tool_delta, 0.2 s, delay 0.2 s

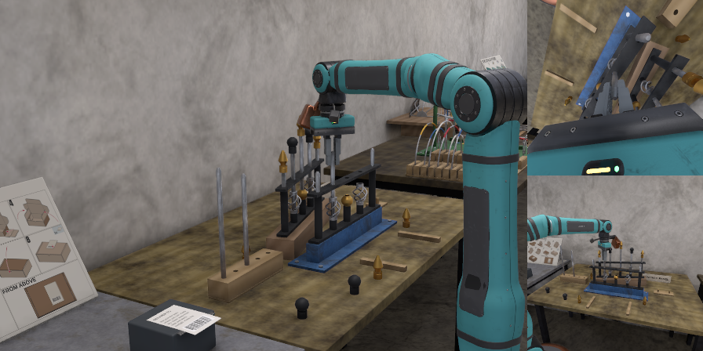R 174 390 1779, 0 100 0, -98 0 -20, 11. Base. Camera 1410, -1 23 97, 100 3 0

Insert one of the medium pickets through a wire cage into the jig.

R500500504500500500515 B500500500
